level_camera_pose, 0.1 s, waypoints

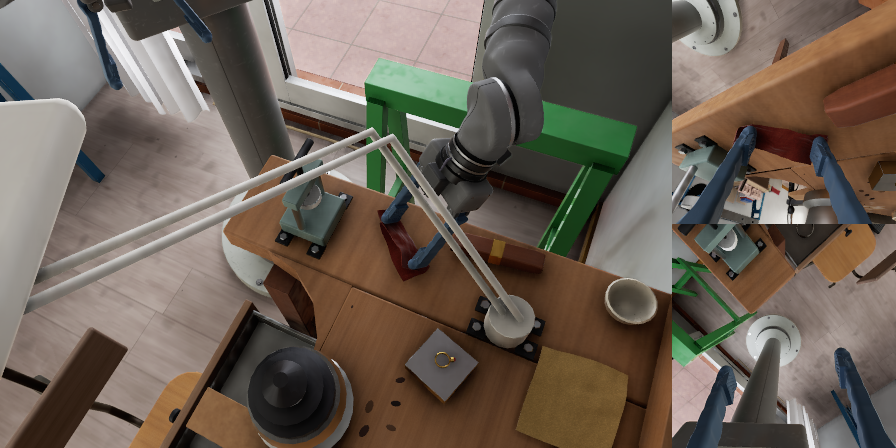R -305 490 553, 0 100 0, -84 0 -54, 124. L 27 709 360, -46 87 -19, 42 2 -91, 70. Camera 731, -10 87 48, 99 11 0
R424622388500600500416500446124 L507677340454587481542502409070

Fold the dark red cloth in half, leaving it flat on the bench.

L507676340454587481543503410071
